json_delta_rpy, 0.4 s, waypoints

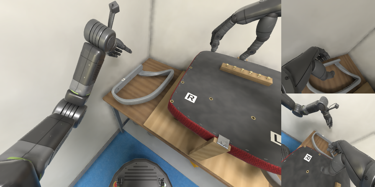R 393 -258 452, 0 1 -100, 59 81 0, 61, tips 15 9 124, 21 84 125, 4 84 125, -13 85 122, -28 87 109. L 606 76 334, 45 -58 -67, -66 -73 18, 50, tips 15 -15 124, 21 -80 125, 4 -81 125, -13 -81 121, -28 -83 109. Base. Head 0 48. Camera 96 -2 623, 63 0 -78, 0 -100 0

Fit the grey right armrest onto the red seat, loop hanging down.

{"right": {"position": {"x": -0.3, "y": -1.1, "z": -0.1}, "grip": 0.64, "thumb": {"thumb_x": 0.0, "thumb_y": 0.1, "thumb_z": 0.0}, "index": {"index_x": 0.0, "index_y": -0.7, "index_z": 0.0}, "middle": {"middle_x": 0.0, "middle_y": -0.5, "middle_z": 0.0}, "ring": {"ring_x": 0.0, "ring_y": -0.8, "ring_z": 0.2}, "little": {"little_x": -0.1, "little_y": 0.1, "little_z": 0.0}}, "left": {"position": {"x": 28.2, "y": 31.3, "z": -82.6}, "rotation": {"roll": 0.0, "pitch": 0.1, "yaw": 0.5}, "grip": 0.55, "thumb": {"thumb_x": 0.0, "thumb_y": 2.1, "thumb_z": 0.0}, "index": {"index_x": 0.0, "index_y": -0.5, "index_z": 0.0}, "middle": {"middle_x": 0.0, "middle_y": 0.2, "middle_z": 0.0}, "ring": {"ring_x": 0.0, "ring_y": -0.1, "ring_z": 0.0}, "little": {"little_x": -0.1, "little_y": 0.0, "little_z": 0.0}}, "base": {"forward": 0.0, "left": 0.2, "turn_left": 0.0}}
